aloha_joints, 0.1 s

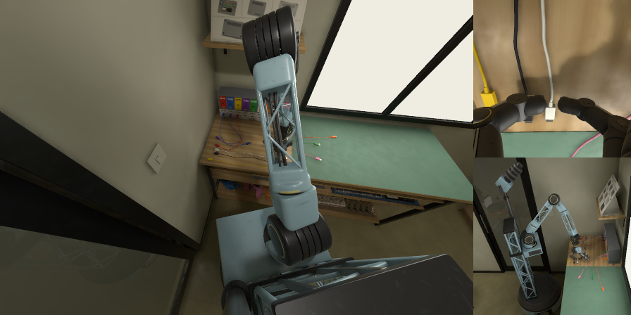R joints -7 42 -30 126 39 20 -31, 541 -204 795, -2 -13 -99, 92 -39 4, 14, tips 0 -20 158, 30 125 157, 0 18 160, -30 124 158. Torso joints 486. Base. Camera 11 188 1627, 56 -12 -82, -21 -98 0
[-0.120, 0.728, -0.530, 2.194, 0.681, 0.341, -0.533, 0.09, 0.000, -0.020, 0.158, 0.030, 0.125, 0.157, 0.000, 0.018, 0.160, -0.030, 0.124, 0.158, 0.486, 0.000, 0.000, 0.000]

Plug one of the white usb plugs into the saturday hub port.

[-0.103, 0.732, -0.519, 2.193, 0.684, 0.332, -0.545, 0.10, 0.000, -0.020, 0.158, 0.030, 0.124, 0.156, 0.000, 0.018, 0.160, -0.030, 0.125, 0.157, 0.486, 0.000, 0.000, 0.000]
